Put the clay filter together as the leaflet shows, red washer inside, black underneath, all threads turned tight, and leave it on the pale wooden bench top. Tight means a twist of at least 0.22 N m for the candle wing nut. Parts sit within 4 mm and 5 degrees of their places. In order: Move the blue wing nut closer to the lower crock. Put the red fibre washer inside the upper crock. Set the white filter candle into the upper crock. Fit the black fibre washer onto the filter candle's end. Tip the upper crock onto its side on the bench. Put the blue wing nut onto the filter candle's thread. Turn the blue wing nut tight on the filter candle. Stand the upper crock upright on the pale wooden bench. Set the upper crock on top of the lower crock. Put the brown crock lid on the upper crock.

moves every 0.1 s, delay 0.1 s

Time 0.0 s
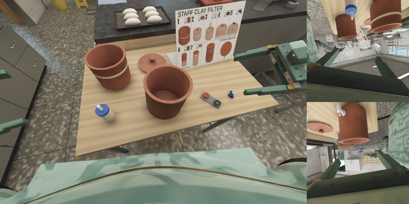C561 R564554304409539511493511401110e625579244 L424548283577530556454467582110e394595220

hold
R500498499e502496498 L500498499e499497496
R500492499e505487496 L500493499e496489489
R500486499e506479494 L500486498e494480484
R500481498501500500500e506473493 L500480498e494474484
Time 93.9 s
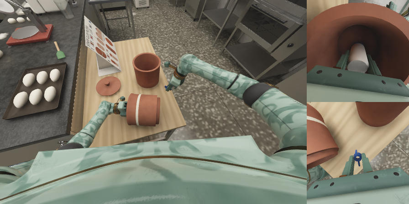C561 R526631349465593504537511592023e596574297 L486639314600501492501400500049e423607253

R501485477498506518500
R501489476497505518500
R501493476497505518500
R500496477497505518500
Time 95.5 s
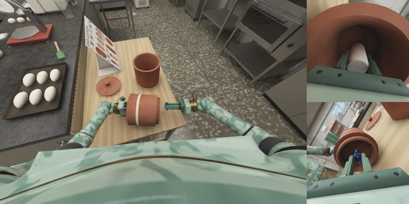C561 R520633318401512508514567573023e602599254 L486639314600501492501400500049e423607253

R494504496497500509500e479513493
R498501498
R500499500500500500500
hold
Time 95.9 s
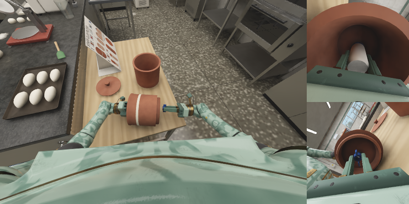C561 R518635317400500508506571570023e597603252 L486639314600501492501400500049e423607254

hold
R489506495500499500500e488506496
R480511491500499499500e480510494
R483508493500499499500
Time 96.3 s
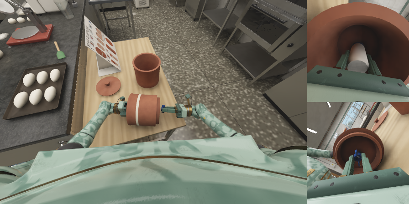C561 R514637315400500508505571571023e594604251 L486639314600501492501400500049e423607254

R490503498
R494500500
R496499500
R496499500
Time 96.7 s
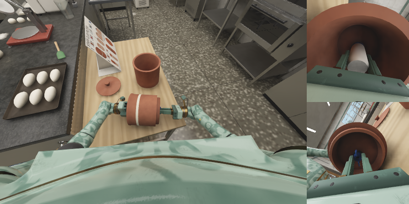C561 R510638315400501507506571571023e590606251 L486639314600501492501400500049e423607254

R495500500
hold
R499499500
hold
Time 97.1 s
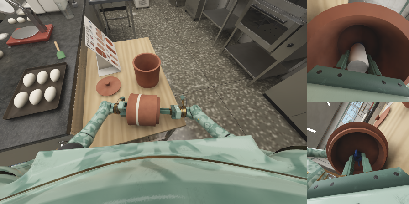C561 R509638315400501507506571571023e589606251 L486639314600501492501400500049e423607254

hold
R498499500
R496499500496500501500
R497499500477501502500
R498499500457501502500e505498504
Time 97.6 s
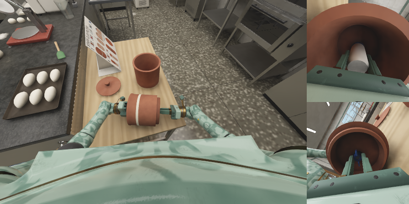C561 R508638315400501507505576565023e590606252 L486639314600501492501400501049e423607254

R498500500449500503500e500500502
R498500500447500504500e498501501
R498500500446501503500e499500501
R498500500446501503500e499500500
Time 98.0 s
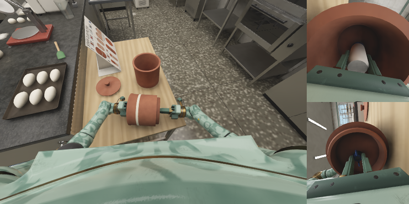C561 R508638315400501507501600504023e590605252 L486639314600501492501400500049e423607254

R498501500446501503500e498501500
R498501500449501503517e497502499
R498501500469500502500
R499500500490500501500
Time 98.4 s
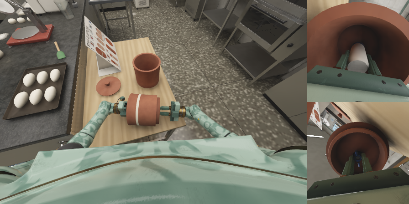C561 R507639315400502507496568427040e590606253 L486639314600501492501400500049e423607254

hold
R503500499
R513500499
R523498499500501501470e507498491
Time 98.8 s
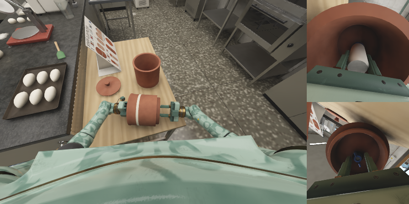C561 R508639315400501507496566425040e590605252 L486639314600501492501400500049e423607254

R519491505500504504500e499502488
R508486510500506507474e490506490
R500486511500506507500e488506494
R496490509501505506500
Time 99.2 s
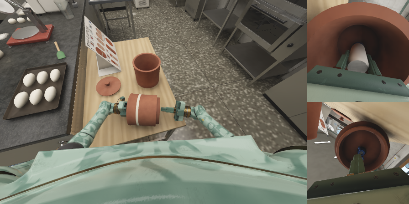C561 R514634317401495513487565425000e589607248 L486639314600501492501400500049e423607254

R491496507501503502500
R487504505500502498500
R491513507501504493500
R498521508502505488500
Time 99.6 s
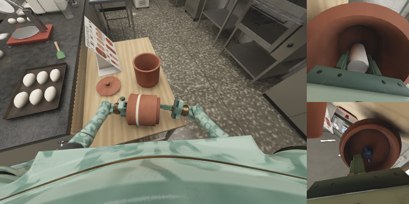C561 R511634320402493517482565427000e586608248 L486639314600501492501400500049e423607254

R501523499503500487500
R501522489503494488500
R500518481503490490500
R499512475503487493500
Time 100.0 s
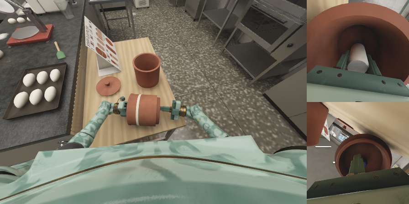C561 R510643320402509517494571429000e587607249 L486639314600501492501400501049e423607254

R499499475504486499500
R499488477504487506500
R498480482505490511500
R499476488505494513500
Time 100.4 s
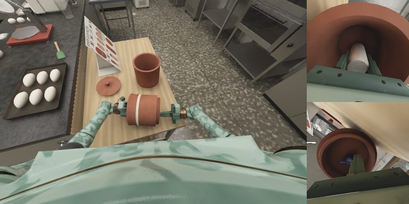C561 R509644310401511498509574434000e589606250 L486639314600501492501400501049e423607254

R500474500504500513500
R500476512504506512500
R501482520505510510500
R502489524504513506500
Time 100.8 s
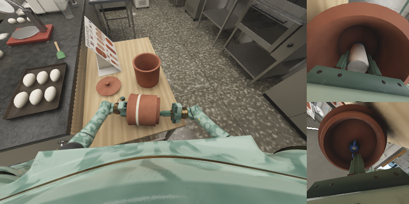C561 R509633309400493498495580440000e587607249 L486639314600501492501400501049e423607254

R501501525503514500500
R501511524504513494500
R502519518504510489500
R502524510503506486500
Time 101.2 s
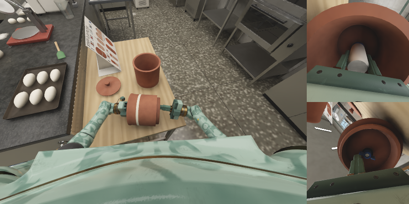C561 R510634321402493518485584449000e583609247 L486639314600501492501400501049e423607254

R500526498503500486500
R500524488503494487500
R499517480503489490500
R499508475503487495500
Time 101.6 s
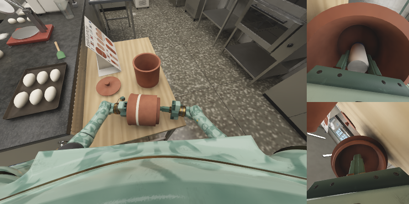C561 R510645319402512515503588453000e585608248 L486639314600501492501400501049e423607254

R499498473503486500500
R499489475504487505500
R499480483505491510500
R499475492505495513500
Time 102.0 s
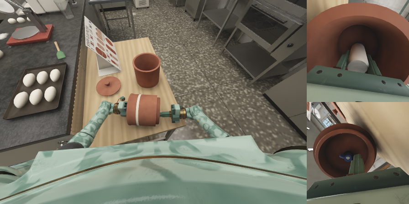C561 R509643308400509497510591459000e587607249 L486639314600501492501400501049e423607254

R500474502504501514500
R500477510504505513500
R500487508503504508500
R501496503
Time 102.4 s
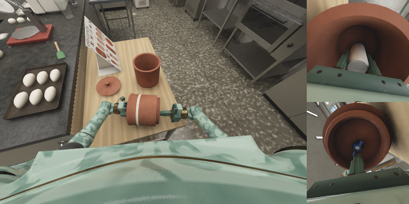C561 R509633309400492498493594465000e585608248 L486639314600501492501400501049e423607254

hold
hold
R500497511501506501500
R501496523503512502500
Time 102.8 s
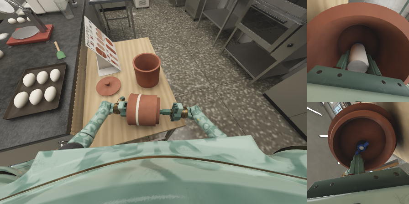C561 R509632310401490499491594466000e585608248 L486639314600501492501400501049e423607254

R502501526504514499500
R502510524504513494500
R501518516503509490500
R501525506503504486500
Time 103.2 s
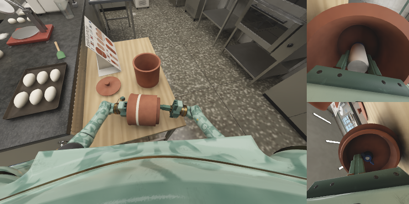C561 R509633320402492517487596474000e581609246 L486639314600501492501400501049e423607254

R500526496503498485500
R500524489503494487500
R500516481503490491500
R499505475503487496500
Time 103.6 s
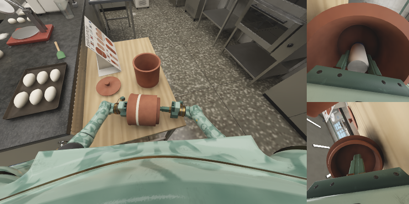C561 R509644320402511516507597478000e582609247 L486639314600501492501400501049e423607254

R498496473504486501500
R498490475504487506500
R499481484505491510500
R500474495505496513500
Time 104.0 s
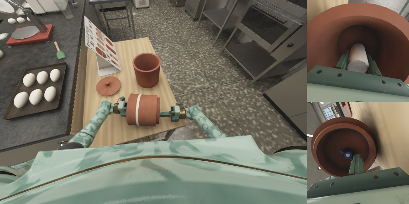C561 R508644309401510498510598486000e585608248 L486639314600501492501400501049e423607254

R500473504504502514500
R500476510504506513500
R501484518505510509500
R502494525504513503500
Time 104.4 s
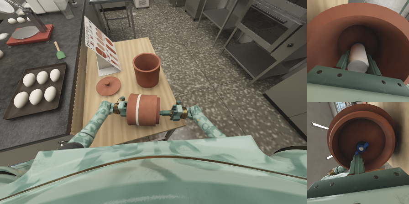C561 R508633309400491499491599493000e583609247 L486639314600501492501400501049e423607254

R502503527504514498500
R502511525504513494500
R501520515503509489500
R501525506503504486500
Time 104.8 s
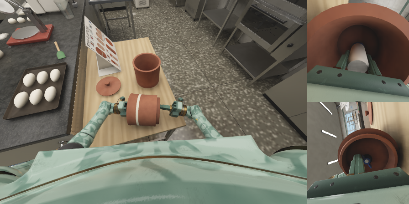C561 R509633320402492517492600502000e579610246 L486639314600501492501400501049e423607254

R500526495503498486500
R500524487503494487500
R499515479503490491500
R499506474503486496500
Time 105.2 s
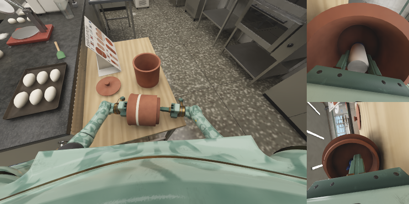C561 R509644319402511516512599507000e580609246 L486639314600501492501400501049e423607254

R498496473504485501500
R499487476504487506500
R499478485504492511500
R499474493505496514500
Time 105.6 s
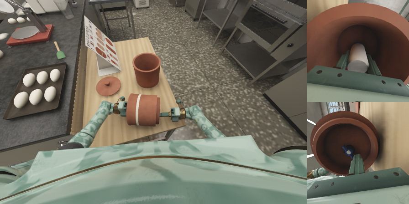C561 R508643309401510497510598515000e583609247 L486639314600501492501400501049e423607254

R500474504505502514500 L501500499
R500477514504507512500
R501485521504511508500
R503493523504512504500
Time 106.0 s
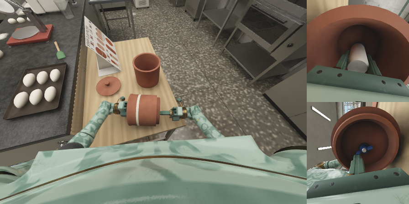C561 R508633310400491499491597522000e581609246 L486639314600501492501400501049e423607254

R510497513
R516501501500501499524
R513510496500499495500
R506518498500500491540
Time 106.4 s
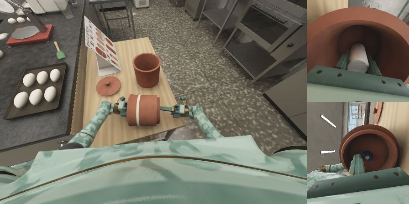C561 R512631315401489508491596526009e581609245 L486639314600501492501400501049e423607253

R500517499500500491534
R497512498500499493500
hold
R499501499
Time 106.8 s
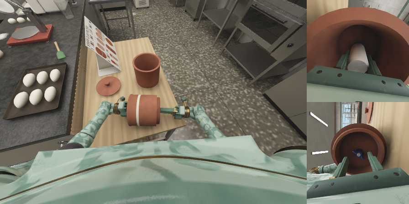C561 R513638314400500508502596526058e582609245 L486639314600501492501400500049e423607253

R500500499
hold
hold
R490499499496500500500
R481499499494499500482
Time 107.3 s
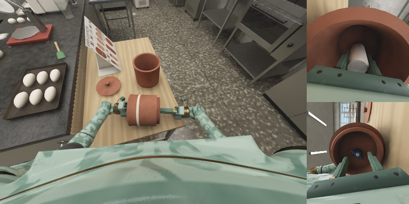C561 R511638314400501507503597524058e582609245 L486639314600501492501400500049e423607253

R485499500496499500500
R493500500498500500500
hold
hold
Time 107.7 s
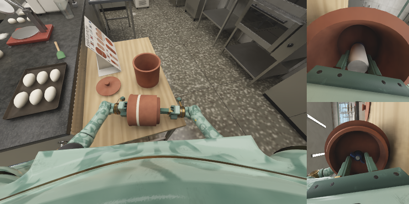C561 R506638314400501507503598520040e580610246 L486639314600501492501400500049e423607253

R500500499500500500460
hold
hold
hold
R500500499497500500500
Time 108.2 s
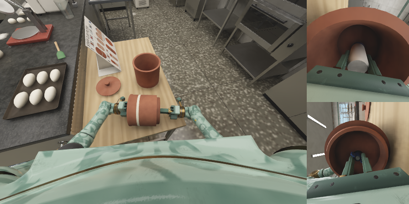C561 R506638314400501507503598520023e580610246 L486639314600501492501400501049e423607253

R500500499478500501500
R500500499458500502500
R500500499449500503500
R500500499447500503500
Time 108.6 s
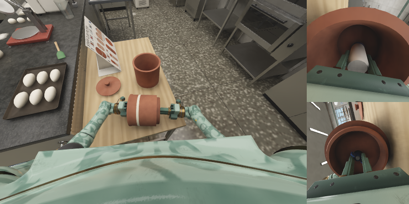C561 R506638314400502507501599487023e582609247 L486639314600501492501400501049e423607253

R500500499447500503500
R500500499447500503500
R500500498446501503500e510495507
R500500498446501503500e506498503
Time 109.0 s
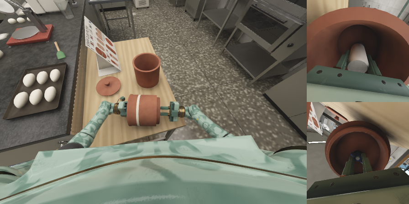C561 R506638314400501507495552415023e589606252 L486639314600501492501400501049e423607253

R500500498446500503500e502500501
R500500498446500503500e500500500
R500500498446500503500e499500499
R500500498450500503500e501500500
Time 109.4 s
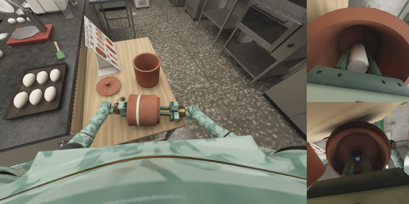C561 R506638315400501507493484402023e590605253 L486639314600501492501400501049e423607253

R500500498468500502500
hold
hold
L500500498
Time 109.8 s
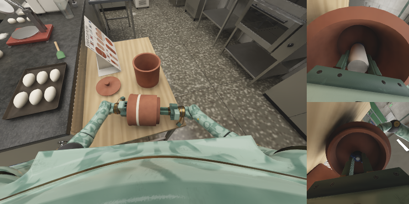C561 R506638314400502507493445417024e590605253 L486639314600501492501400503049e423607253

R500500498493500501534
hold
hold
hold
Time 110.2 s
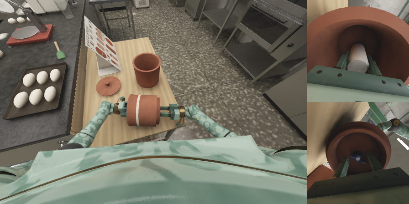C561 R506638314400502506494442419058e591605253 L486639314600501492501400500049e423607253

R503500500
R522500498500501500500e506499490
R541500498503501498500e517495485 L501500500500500501500
R545500499507502494500e524490486 L503497500500500504500
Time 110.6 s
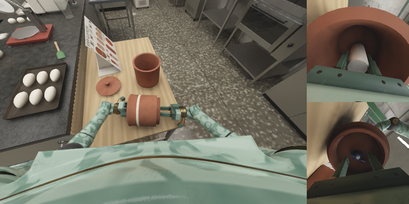C561 R513638314400502507493441420058e595604250 L486639314600501492501400500049e423607253

R539500502512503490500 L507494500500500509500
R535499504514503488500 L511492499500500513500
R533498505514503487500 L513490498501500514500
R530496507513502488500 L515490498501501515500
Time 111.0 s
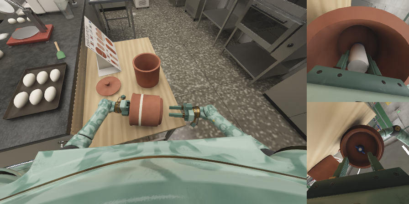C561 R528638314402514512483456412058e603600245 L489637314599514493514401500049e421607250

R529495509513502488500 L517489498501501516500
R527494510513501487500 L519490498501501517500
R525493511513500486500 L520491498501501516500e501498509
R524493512513500486500 L519493497501502515500e505498512
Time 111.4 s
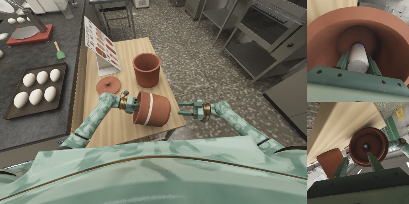C561 R542635318407532520473482405058e614592242 L497634313590544494544410498049e418606252

R523493512513500486500 L520494497501502515500
R521492512512499486500 L520495496501501515500
R520492512511498486500 L521495496502501515500
R519492513511498486500 L521497496501502515500
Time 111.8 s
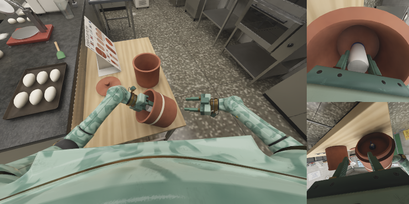C561 R551633323415546526473503404058e619587243 L504632313576564494564423497049e420605258

R518492513511497485500 L522498496501502515500
R517492513511497485500 L522500496501502515500
R515492512511496485500 L521501496501502514500
R514493511510496485500e507490506 L521502497501501514500e530494518
